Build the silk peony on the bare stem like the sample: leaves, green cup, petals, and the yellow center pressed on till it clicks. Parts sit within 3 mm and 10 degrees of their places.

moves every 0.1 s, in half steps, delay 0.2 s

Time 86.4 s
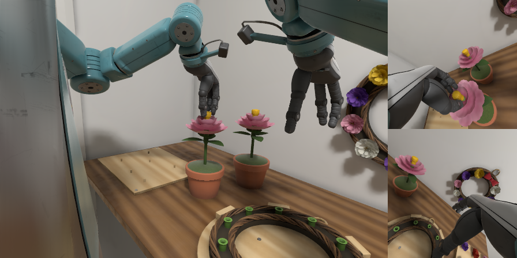C515 R552524355500600500583500556096t515488623i521606624m504606625e550500274 L509528407500600501459500409033t515477624i524429626m506429625e434505406

hold
L500494500
L500482500
L500466496e509480507
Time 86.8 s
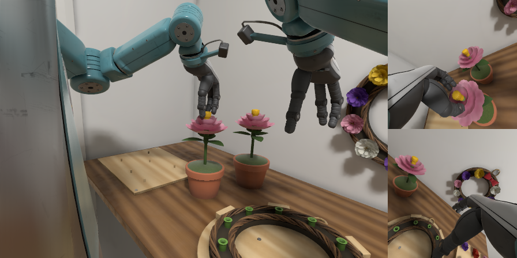C515 R552524355500600500583500556096t515488623i521606624m504606625e550500274 L509528407499600501459500409045t515483624i524423625m506423625e434505406

L495456490e509466513
L493450482e509454517
L488442471e506432526
L485444465e506418526
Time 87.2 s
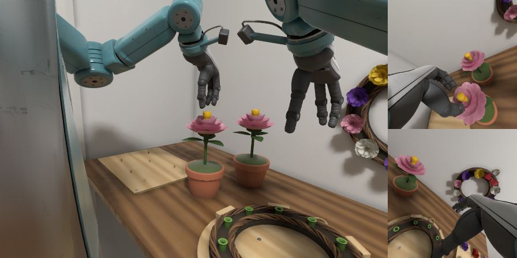C515 R552524355500600500583500556096t515488623i521606624m504606625e550500274 L508521406500600501459500409045t515483624i524423625m506423625e435501408

L486456471e501428520
L491472483e501452510
L495486492e500476504
hold
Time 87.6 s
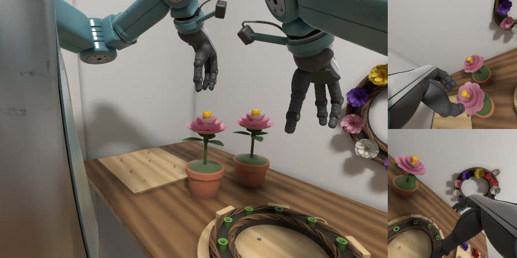C515 R552524355500600500583500556096t515488623i521606624m504606625e550500274 L505510399500600501459501409045t515483624i524423625m506423625e436484413

hold
hold
hold
hold
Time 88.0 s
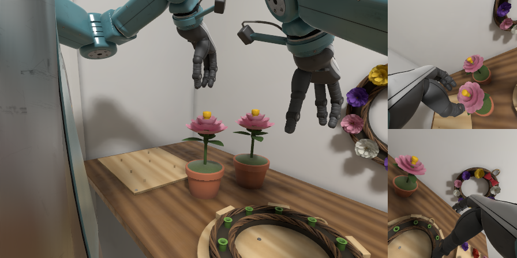C515 R552524355500600500583500556096t515488623i521606624m504606625e550500274 L505509399499600501459500409045t515483624i524423625m506423625e436484413

hold
hold
hold
hold
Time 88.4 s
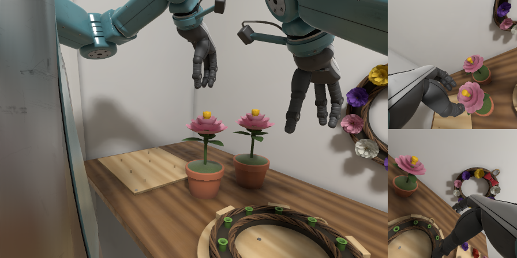C515 R552524355500600500583500556096t515488623i521606624m504606625e550500274 L505509399500600501459500409045t515483624i524423625m506423625e436484413

hold
hold
hold
hold
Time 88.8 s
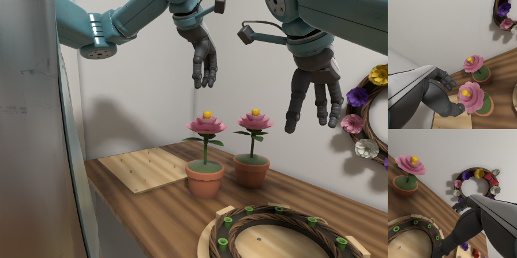C515 R552524355500600500583500556096t515488623i521606624m504606625e550500274 L505509399500600501459500409045t515483624i524423625m506423625e436484413

done
